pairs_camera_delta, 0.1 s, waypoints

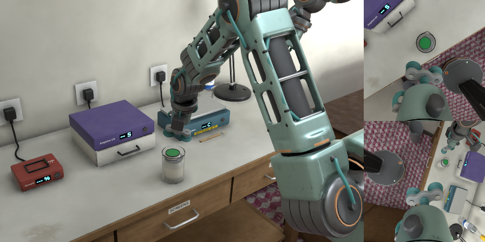R 246 -145 1069, -40 88 27, -88 -45 17, 40. L -13 40 1115, -15 73 67, 96 26 -8, 40. Camera 760, 3 -88 -48

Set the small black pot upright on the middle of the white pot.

R: position x=+0 y=+0 z=+0 rotation rx=+0.1 ry=+0.0 rz=+0.0 | L: position x=-8 y=+7 z=-51 rotation rx=+7.1 ry=-3.3 rz=+5.6
